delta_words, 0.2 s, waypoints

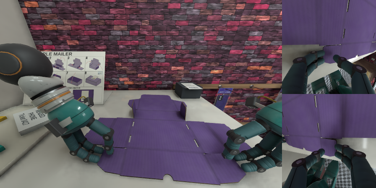R 216 212 140, -45 89 3, 89 45 -7, 25, tips 0 -20 146, 12 22 148, -12 22 148. L -98 227 164, 46 89 -4, 88 -46 -6, 21, tips 0 19 145, 12 -19 147, -12 -19 147. Base. Camera 250, 0 39 92, 100 0 0

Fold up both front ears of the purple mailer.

R left 12 up 18 away 1 close 14t500500500i500494498m500494498 L right 3 down 2 near 1 tipright 1 close 2t500501500i500501501m500503500 B500500500
